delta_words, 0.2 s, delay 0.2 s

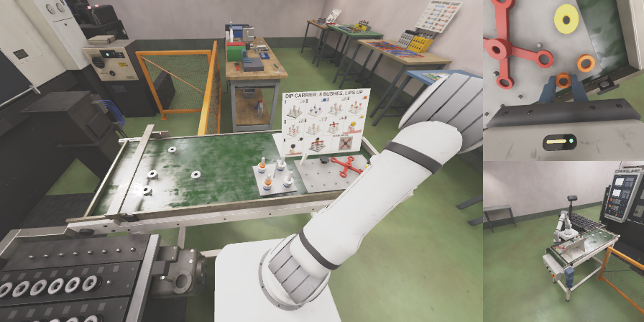R 564 575 403, 0 100 -1, 95 0 -31, 28. Base. Head -6 48. Camera 597, 0 74 67, 100 0 0

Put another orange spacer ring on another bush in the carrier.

R up 8 tipaway 0 close 28 B500500500
